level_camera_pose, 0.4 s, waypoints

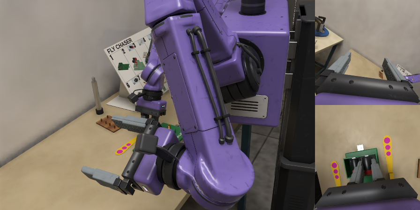R -81 610 913, -18 94 -29, -84 0 55, 25. L -114 322 449, -85 7 52, 45 -43 78, 94. Base. Camera 670, -4 48 88, 100 8 0
R480652478482594471416500555025 L471580362415507552545457578094 B500500500

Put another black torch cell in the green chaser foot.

R480655478482594471416500555000
